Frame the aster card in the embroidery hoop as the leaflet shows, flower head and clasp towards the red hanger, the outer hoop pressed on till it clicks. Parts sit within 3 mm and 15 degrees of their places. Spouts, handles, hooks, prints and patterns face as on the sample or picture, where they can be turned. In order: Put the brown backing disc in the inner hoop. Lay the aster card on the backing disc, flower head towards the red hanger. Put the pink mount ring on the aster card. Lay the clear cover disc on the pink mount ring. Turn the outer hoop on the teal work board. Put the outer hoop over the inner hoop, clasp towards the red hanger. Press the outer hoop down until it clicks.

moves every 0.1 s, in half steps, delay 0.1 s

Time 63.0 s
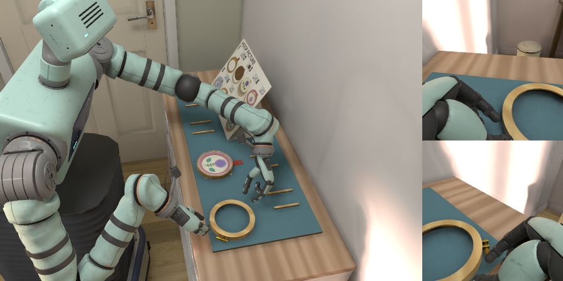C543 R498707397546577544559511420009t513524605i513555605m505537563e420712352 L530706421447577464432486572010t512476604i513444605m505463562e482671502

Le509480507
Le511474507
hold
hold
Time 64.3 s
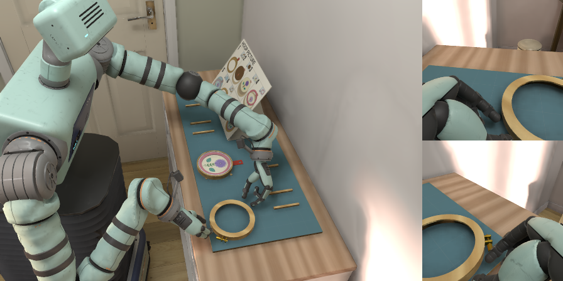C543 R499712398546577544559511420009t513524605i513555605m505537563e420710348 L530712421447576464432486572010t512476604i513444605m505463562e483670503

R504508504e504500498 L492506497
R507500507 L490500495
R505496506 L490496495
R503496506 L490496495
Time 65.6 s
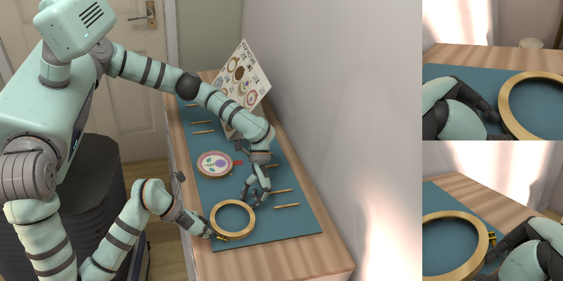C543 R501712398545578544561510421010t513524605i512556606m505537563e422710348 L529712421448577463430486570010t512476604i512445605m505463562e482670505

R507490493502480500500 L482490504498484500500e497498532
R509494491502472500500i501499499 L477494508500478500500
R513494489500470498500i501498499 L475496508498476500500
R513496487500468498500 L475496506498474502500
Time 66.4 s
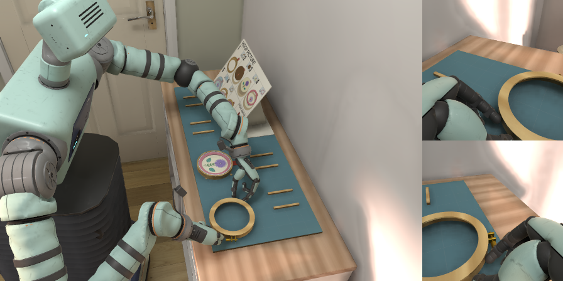C543 R505712392523577559587511452009t513524605i513555605m505537563e425693325 L522711424466577446409487540009t512477604i513447605m505463562e479669522

R517494493500468500500 L472498500500474500500i501501500
R517496493502468500500 L474496500500474500500i501500500
R518496496502468498500i501500501 L474496498498474500500
R518494496502468498500 L474496496498474500500i501499500
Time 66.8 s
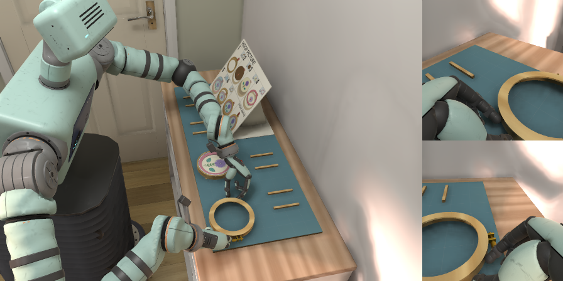C543 R509712390509577563596511473009t513524605i513555605m505537563e428683318 L518712425478577441403488520009t512476604i513447605m505463562e476673525

R518494498502468500500 L474496494498474498500
R518496500500468500500 L474498494498474498500i501499501
R518496502500468500500 L474496494498474500500i501499501
R518496502502468500500 L475496492500474500500
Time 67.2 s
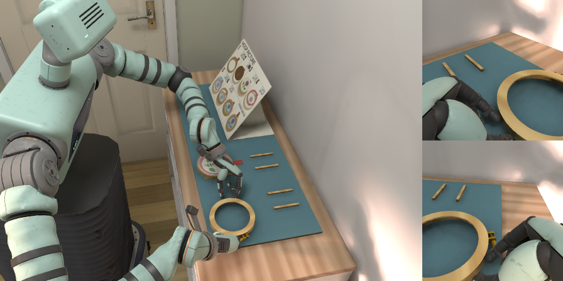C543 R513711388494578563599511496010t513524605i512556606m505537563e434675315 L514711425491577437401489500009t512476604i513445605m505463562e472680524

R520494504502468498500 L477496490500472498500
R520496504502470498500i502499499 L479496490498472498500
R516498505502470500500 L479498490498476500500e490526471
R513498507500472500500 L481500490500478500500e490522471
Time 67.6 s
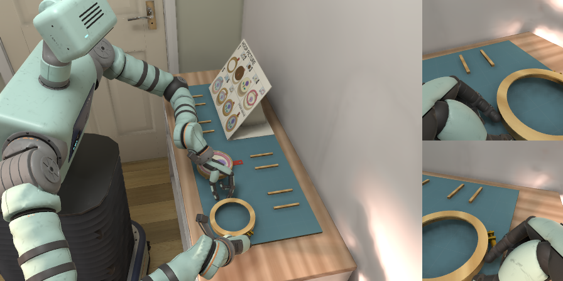C543 R517712388480577561598511518009t513524605i513555605m505537563e440673317 L510712423504577437403489480010t512476604i513445605m505463562e469687519

R509500509500480498500 L487500491500484498500e490520475
R503502508502488498500 L491502493498490498500e493514483
R499504508502494500500i500500501 L494504496
R497502508 L498502496
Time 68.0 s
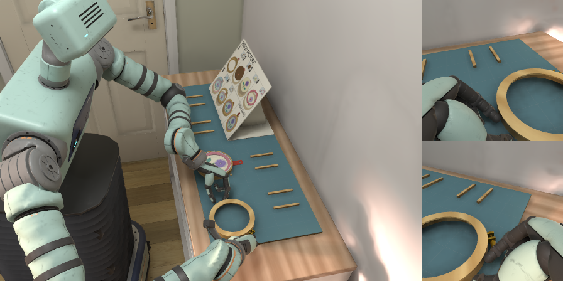C543 R519712388475577559596510528009t513524605i513555605m505537563e443675320 L508713422511577437405490471010t512476604i513445605m505463562e467690515

R497500508500498500500i500500501
L498498498
hold
hold
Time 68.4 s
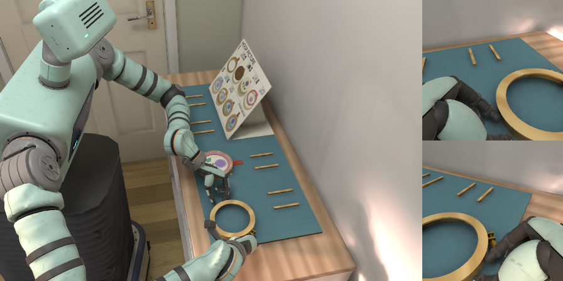C543 R519713388475577558596510528010t513524605i512556606m505537563e443675320 L508713422511577437405490471009t512476604i513445605m505463562e467690515

R496498504 L498496500
R496498502 L498496502
R498496498i501499499 L498494506500500500500
R498490496 L497490510
R501478494 L497478512i499500500
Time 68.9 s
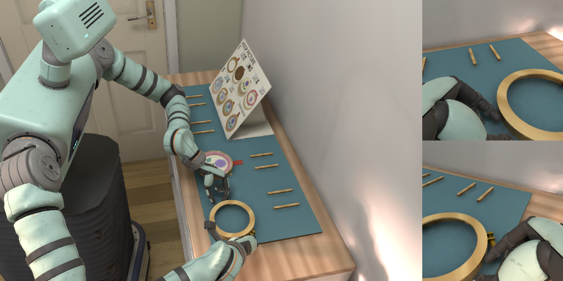C543 R519713387474577559595510528009t513524605i513554605m505537563e443674320 L508713423511577437405490471009t512476604i514445606m505463562e467690516

R501468494i499501500 L495468510
R500468496 L495470508
R498476498 L498476504
R498486500 L498486502
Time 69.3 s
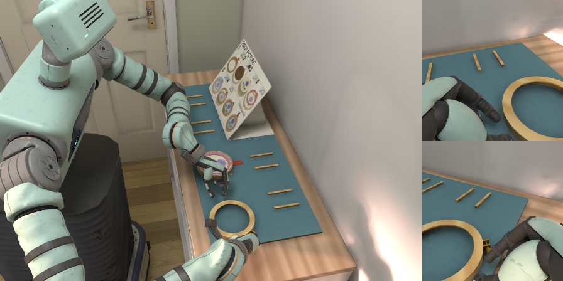C543 R519707386474577559595510528009t513524605i513555605m505537563e443671318 L507708425511577437405490471009t513476604i513445606m505463562e468689517

hold
hold
hold
R494496501500504500500 L502496504500504500500
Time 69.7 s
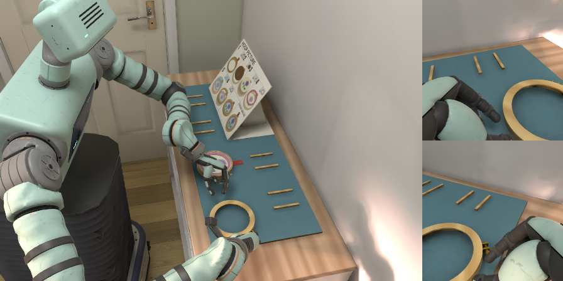C543 R519706386474577559595510528009t513524605i513555605m505537563e443671318 L507707425511577437405490471009t513476604i513445606m505463562e468689517

R490496501500510500500 L506496504500510500500
R484498501500518500500 L511498507500520500500e514472527
R478498500498526500500 L517498509500526500500e515462533
R474496502498532500500 L523496510500530500500
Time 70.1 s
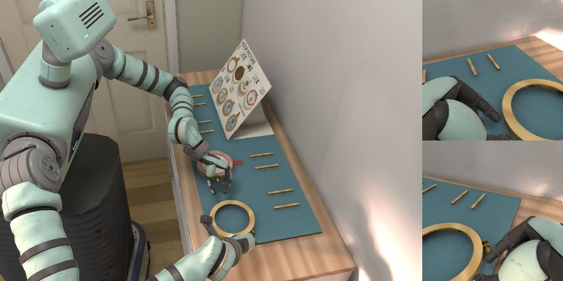C543 R517707385482577561598510515009t513524605i513555605m505537563e439669315 L510707426502577437402489484009t513476604i513445606m505463562e470684522

R472496504500534500500 L523496508500534500500
R471498506502532500500 L524496506498534500500
R471498508502532502500 L526496506498534500500
R471496510500534502500 L526496504500534500500
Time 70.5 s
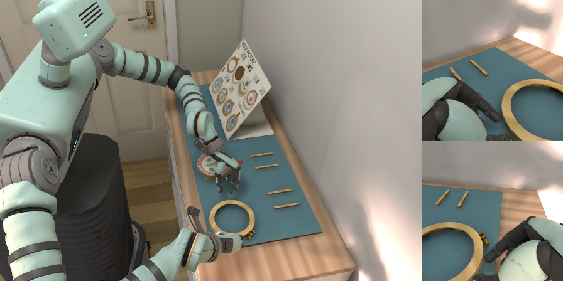C543 R511707387498577564599511490009t513524605i513555605m505537563e432669312 L515707427485577438401489510009t513476604i513445606m505463562e473676527

R473496512500534500500 L526496502500534500500
R475498512500534500500 L524496500500534500500
R475498514500534500500 L524496498500534500500
R477496516500534500500 L524496496500534500500
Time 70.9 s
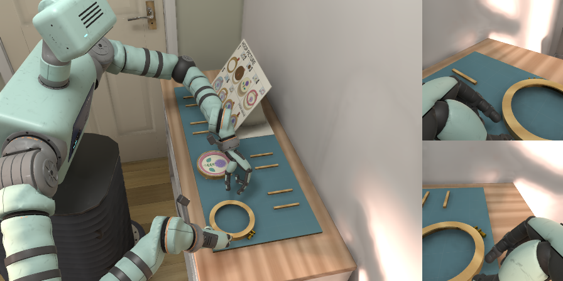C543 R506707389515577562593511465009t513524605i513555605m505537563e428677315 L520707427470577444407489535009t513476604i513445606m505463562e478668526

R479496516500534500500 L523496494500534498500
R479498516500532500500 L521496492500532498500
R481498516500530500500 L519496492498530500500
R487496513500522500500 L512496495498522500500
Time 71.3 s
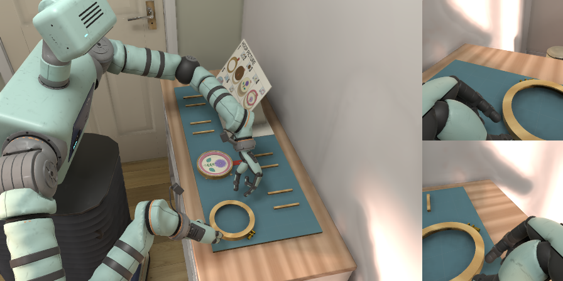C543 R503707392530577557582511443009t513524605i513555605m505537563e427688322 L525707425457577453418489557009t513476604i513445606m505463562e481667519

R491496509500512500500 L506496497500514498500
R494496505498506500500
hold
hold
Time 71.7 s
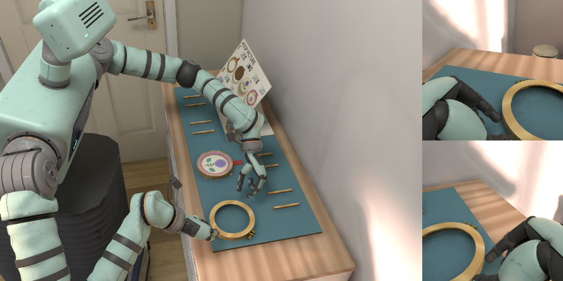C543 R502706393533577554578510438009t513524605i513555605m505537563e428691325 L526707425455577456422490562009t513476604i513445606m505463562e482667516

R500510500 L496506498
R500520500 L496516496
R498520500 L496520496
R498518502e498500500 L496518498
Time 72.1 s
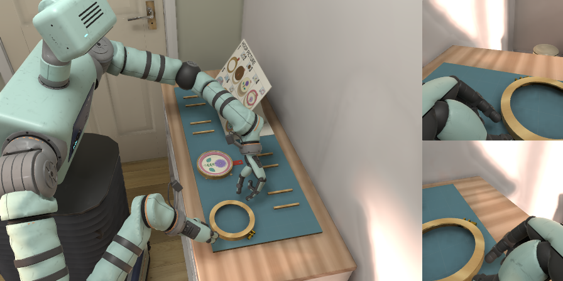C543 R502710393533577554578510438009t513524605i513555605m505537563e427692325 L526709424455577456422490562009t513476604i513445606m505463562e481668515

R500516502 L496514500
R502512502 L496512500
R501506506 L494508496
R503500510 L493500493
